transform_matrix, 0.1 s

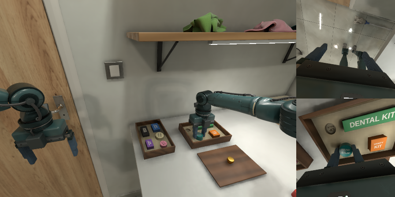R 535 -395 39, -9 0 -100, -1 -100 0, 38. L 457 202 161, -1 0 -100, 0 -100 0, 110. Base. Camera 118 -22 510, 86 -21 -46, -24 -97 0
right matrix: 0.996 -0.007 -0.088 0.535 -0.007 -1.000 -0.001 -0.395 -0.088 0.002 -0.996 0.039; gripper: 0.038
left matrix: 1.000 0.001 -0.009 0.457 0.001 -1.000 -0.001 0.202 -0.009 0.001 -1.000 0.161; gripper: 0.110
base: 0.000 0.000 0.000

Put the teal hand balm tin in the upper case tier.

right matrix: 1.000 -0.006 -0.009 0.533 -0.006 -1.000 0.001 -0.396 -0.009 -0.001 -1.000 0.035; gripper: 0.035
left matrix: 1.000 0.001 -0.009 0.457 0.001 -1.000 -0.001 0.202 -0.009 0.001 -1.000 0.162
